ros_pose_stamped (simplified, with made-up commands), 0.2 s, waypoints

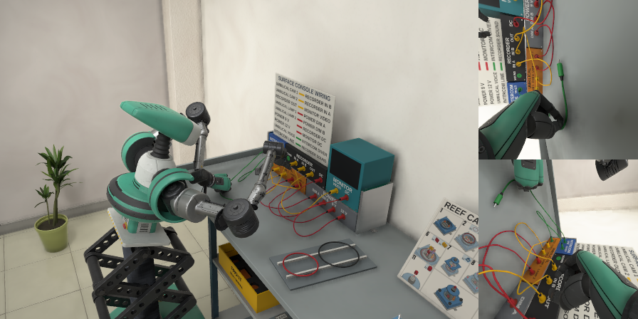R 571 -185 194, 73 0 -69, 0 100 -1, 12, tips 15 27 124, 15 66 125, 6 44 74, -10 40 66, -21 39 59. L 380 29 13, 25 65 -72, -94 35 -1, 0, tips 13 -46 123, 16 -55 126, 7 -45 63, -10 -43 56, -22 -42 51. Base. Camera -302 -1444 948, 42 80 -43, 89 -46 0
right_pose: {position: {x: 0.5709, y: -0.1853, z: 0.1943}, orientation: {x: -0.003, y: 0.919, z: -0.002, w: 0.395}}
right_gripper: {position: 0.0125}
right_thumb: {thumb_x: 0.0150, thumb_y: 0.0275, thumb_z: 0.1241}
right_index: {index_x: 0.0151, index_y: 0.0661, index_z: 0.1255}
right_middle: {middle_x: 0.0064, middle_y: 0.0438, middle_z: 0.0744}
right_ring: {ring_x: -0.0097, ring_y: 0.0403, ring_z: 0.0661}
right_little: {little_x: -0.0215, little_y: 0.0393, little_z: 0.0591}
left_pose: {position: {x: 0.3798, y: 0.0290, z: 0.0135}, orientation: {x: -0.529, y: 0.761, z: 0.210, w: 0.312}}
left_gripper: {position: 0.0000}
left_thumb: {thumb_x: 0.0127, thumb_y: -0.0463, thumb_z: 0.1233}
left_index: {index_x: 0.0160, index_y: -0.0549, index_z: 0.1262}
left_middle: {middle_x: 0.0067, middle_y: -0.0448, middle_z: 0.0629}
left_ring: {ring_x: -0.0098, ring_y: -0.0429, ring_z: 0.0562}
left_little: {little_x: -0.0219, little_y: -0.0420, little_z: 0.0510}
base: {forward: 0.0000, left: 0.0000, turn_left: 0.000}

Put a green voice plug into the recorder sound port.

right_pose: {position: {x: 0.5712, y: -0.1852, z: 0.1943}, orientation: {x: -0.003, y: 0.919, z: -0.002, w: 0.395}}
right_gripper: {position: 0.0128}
right_thumb: {thumb_x: 0.0155, thumb_y: 0.0277, thumb_z: 0.1245}
right_index: {index_x: 0.0153, index_y: 0.0660, index_z: 0.1255}
right_middle: {middle_x: 0.0064, middle_y: 0.0437, middle_z: 0.0745}
right_ring: {ring_x: -0.0098, ring_y: 0.0404, ring_z: 0.0663}
right_little: {little_x: -0.0213, little_y: 0.0393, little_z: 0.0591}
left_pose: {position: {x: 0.3788, y: 0.0291, z: 0.0121}, orientation: {x: -0.528, y: 0.762, z: 0.212, w: 0.310}}
left_gripper: {position: 0.0003}
left_thumb: {thumb_x: 0.0167, thumb_y: -0.0576, thumb_z: 0.1185}
left_index: {index_x: 0.0195, index_y: -0.0379, index_z: 0.1198}
left_middle: {middle_x: 0.0067, middle_y: -0.0448, middle_z: 0.0633}
left_ring: {ring_x: -0.0099, ring_y: -0.0426, ring_z: 0.0569}
left_little: {little_x: -0.0215, little_y: -0.0420, little_z: 0.0509}
base: {forward: 0.0001, left: 0.0000, turn_left: 0.000}
